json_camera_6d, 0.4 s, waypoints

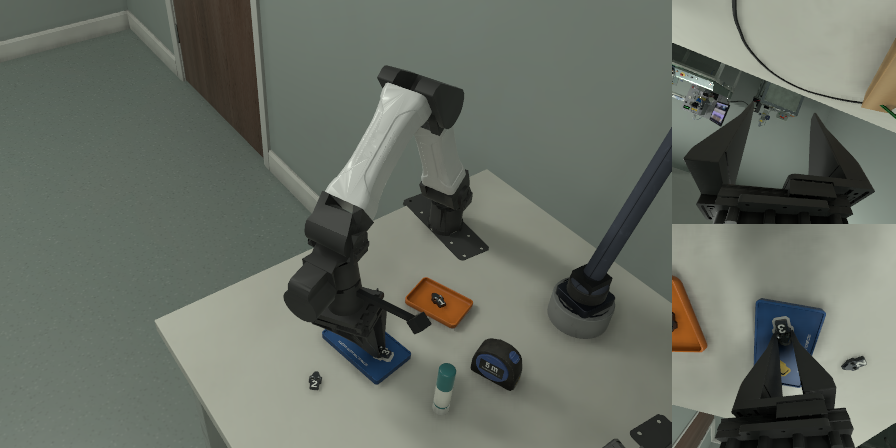R 67 195 1077, 15 75 65, -46 63 -62, 19. L 308 340 769, -74 65 18, 51 71 -48, 75. Camera 1685, 0 -75 -67
{"right": {"position": [0.067, 0.195, 1.077], "rotation": [0.876, 0.208, -0.435, -0.460, 0.633, -0.623], "gripper": 0.019}, "left": {"position": [0.308, 0.340, 0.769], "rotation": [0.442, 0.266, 0.856, 0.511, 0.710, -0.485], "gripper": 0.075}}

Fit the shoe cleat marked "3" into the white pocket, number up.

{"right": {"position": [0.065, 0.195, 1.077], "rotation": [0.877, 0.220, -0.428, -0.463, 0.629, -0.625], "gripper": 0.016}, "left": {"position": [0.308, 0.340, 0.769], "rotation": [0.442, 0.266, 0.856, 0.511, 0.710, -0.485], "gripper": 0.075}}
